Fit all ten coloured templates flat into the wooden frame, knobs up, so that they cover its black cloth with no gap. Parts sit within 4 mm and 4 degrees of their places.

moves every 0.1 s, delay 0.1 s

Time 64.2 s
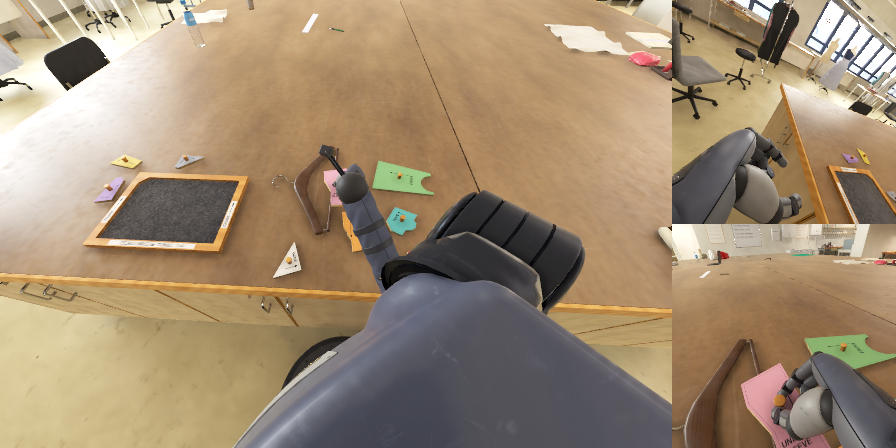C555 R502629377454578542567500575002t515535624i516558625m506545562r490542556l478541551e551633284 L358588234501546589599488505023t515480624i515427625m506456574r490460566l478461560e432623171

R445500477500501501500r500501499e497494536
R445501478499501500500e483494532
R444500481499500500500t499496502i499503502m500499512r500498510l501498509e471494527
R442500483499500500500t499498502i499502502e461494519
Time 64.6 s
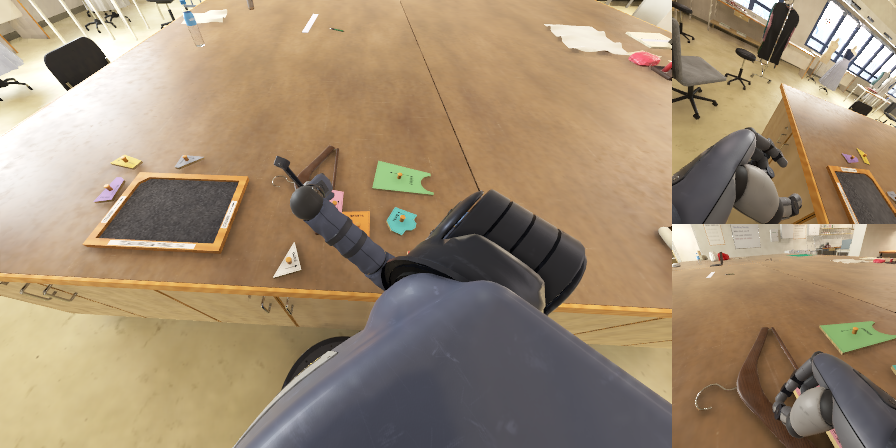C555 R481629369454578543568499574000t516541622i517552623m506545562r490543556l478541551e548631295 L358587234501546589599488505023t515480624i515427625m506456574r490460566l478461560e432623171

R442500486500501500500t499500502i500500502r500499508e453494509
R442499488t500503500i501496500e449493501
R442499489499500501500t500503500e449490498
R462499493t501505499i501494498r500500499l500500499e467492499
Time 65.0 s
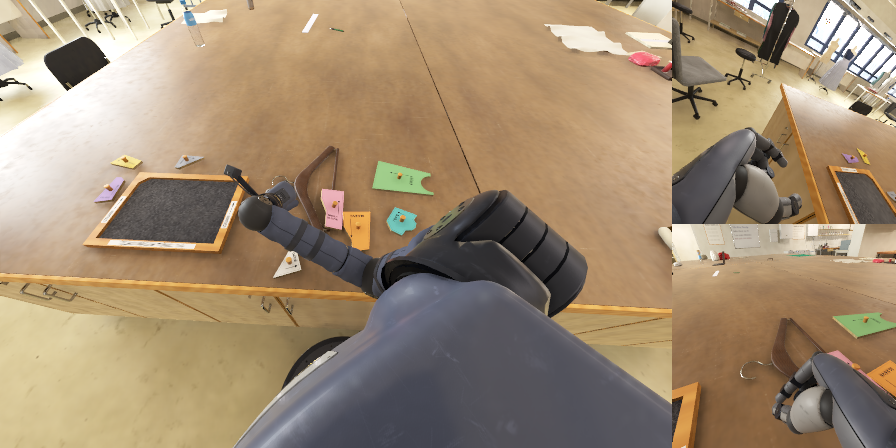C555 R456629362455578543569499573000t515540624i517554626m506544574r490540566l479539560e529628300 L358588234501547589599488505023t515480624i515427625m506456574r490460566l478461560e432623171

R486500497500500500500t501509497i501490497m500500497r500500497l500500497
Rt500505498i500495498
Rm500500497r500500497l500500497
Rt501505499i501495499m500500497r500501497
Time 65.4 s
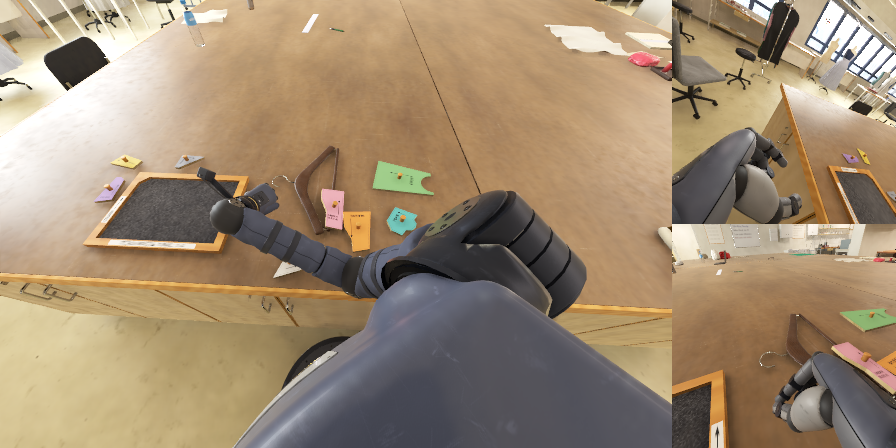C555 R446629360455578543569500572000t515540624i517550625m506544571r490540563l479539557e520626299 L358588234501546589599488504023t515480624i515427625m506456574r490460566l478461560e432623171

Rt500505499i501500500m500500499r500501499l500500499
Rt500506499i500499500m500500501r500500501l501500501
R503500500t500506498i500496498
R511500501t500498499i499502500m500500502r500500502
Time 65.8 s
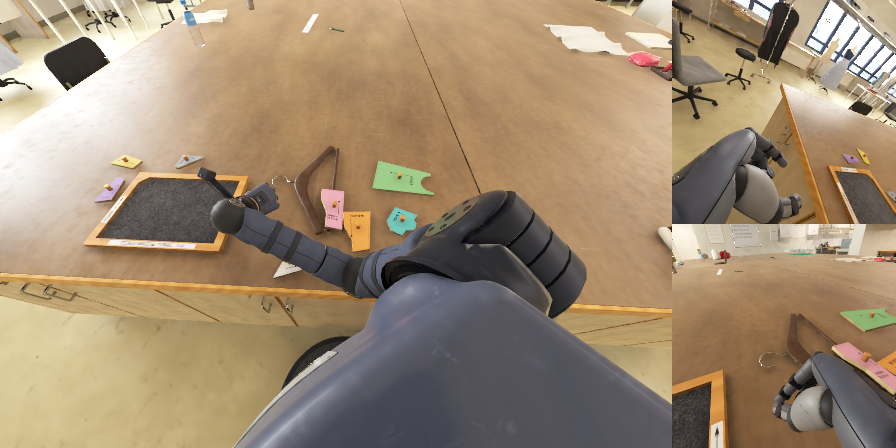C555 R447629360455578543569500572000t515541625i517552626m506544570r490541562l479539556e520626299 L358588234501546589599488504023t515480624i515427625m506456574r490460566l478461560e432623171

R522500502500499502500t500486500i499514501m500500502r500500502l500500502
R536501504501498504500t501479500i499521500m500500503r500500502
R547502507501497506500t500482500r500500502l500500502e554509500
R554503511501497508500i499510499e566504503
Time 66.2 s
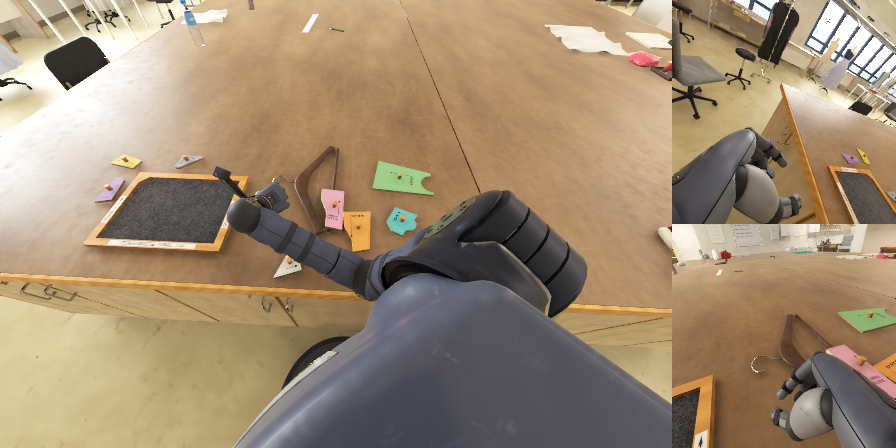C555 R456629361452577543568501574010t515529625i516564626m506544573r490541564l479539558e530629298 L358588234502546589599488504023t515480624i515427625m506456574r490460566l478461560e432623171

R557502515501496509500t500497500e570499500
R556502518500496509500e569494496
R555502518500496509500r500499501e567489493
R556503511501496508500i500499500e567484485
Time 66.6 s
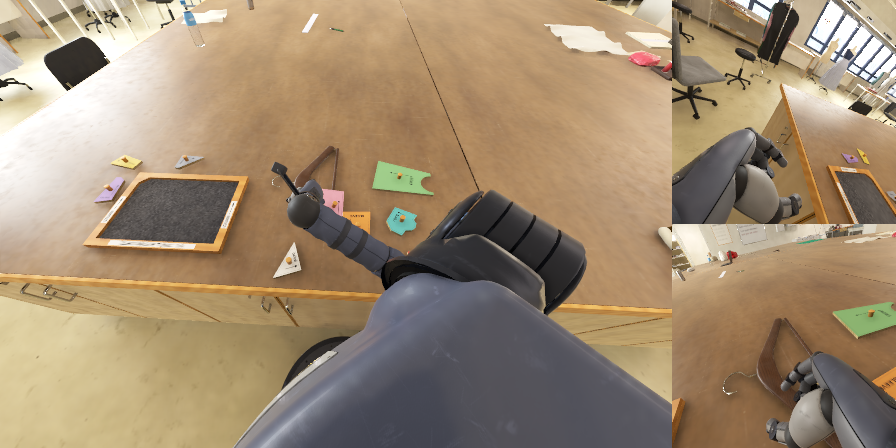C555 R479630367440570540563509577025t515520624i515574625m506544574r490541566l479539559e558629298 L358588234502546589599488504023t515480624i515427625m506456574r490460566l478461560e432623171

R555504502501497507500e565480478
R548505495500498505500
R538508492500499503500
R524512492
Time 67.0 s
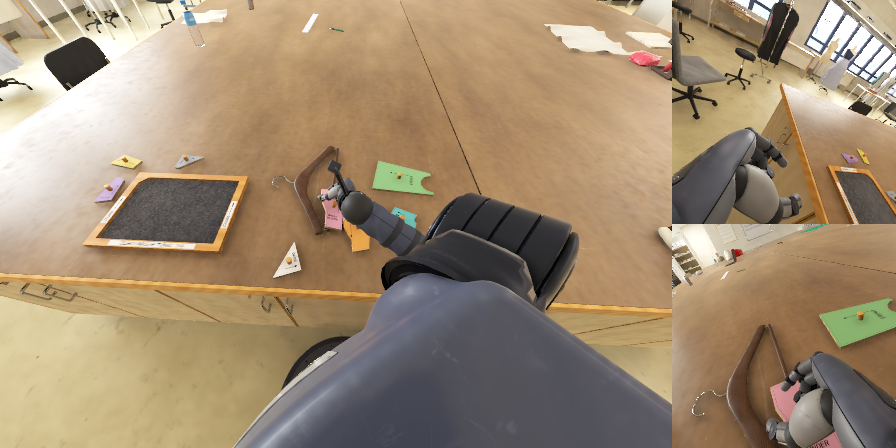C555 R503631369431562537557515581024t515520624i515573625m506544574r490540566l479539559e589619287 L358588234501546589599488504023t515480624i515427625m506456574r490460566l478461560e431623171

R511513494
R503509497
hold
hold
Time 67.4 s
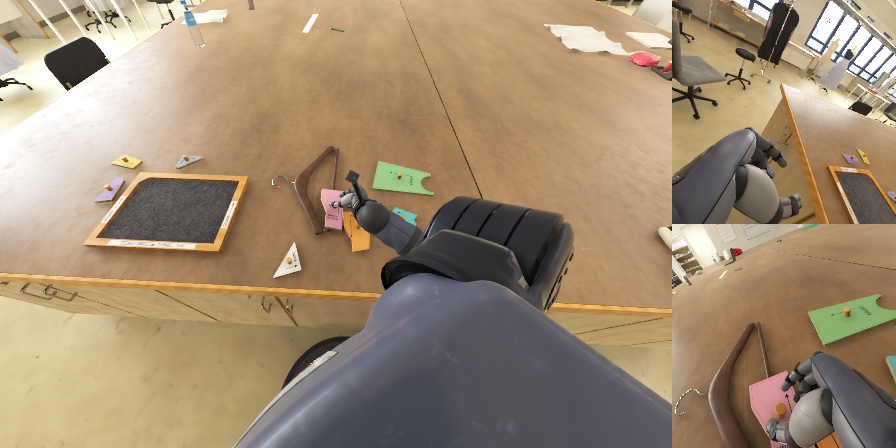C555 R508635367431562537557516581024t515520624i515573625m506544574r490540566l479539559e592618283 L358588234501546589599488504023t515480624i515427625m506456574r490460566l478461560e432623171

hold
R499505501t500505500i500495500
R498510501
R498512501t500505500i500495500
R497510500t500504500i500495500e499501500
